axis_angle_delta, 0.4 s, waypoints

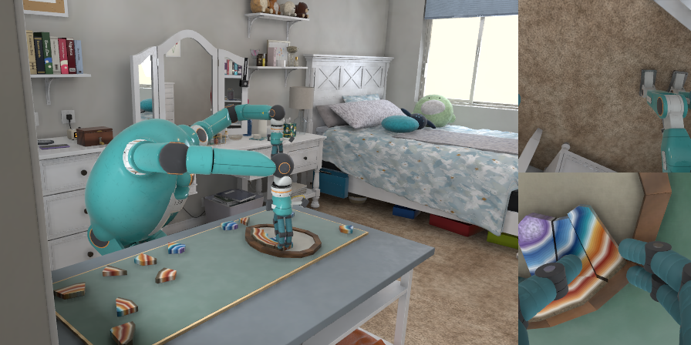R 611 -341 48, 3 2 -100, 47 -88 -1, 31, tips 0 -26 146, 12 19 147, -12 25 146. L 428 406 110, 0 0 -100, 0 -100 0, 126, tips 0 75 145, 12 -74 147, -12 -74 147. Base. Camera 844 -1557 575, -24 94 -25, 97 25 2

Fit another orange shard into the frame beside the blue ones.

right position: 0.0 0.0 0.8; gripper: 3.1; thumb: 0.0 0.0 0.0; index: 0.0 0.5 0.0; middle: 0.0 -0.2 0.0
base: 0.0 0.0 0.0
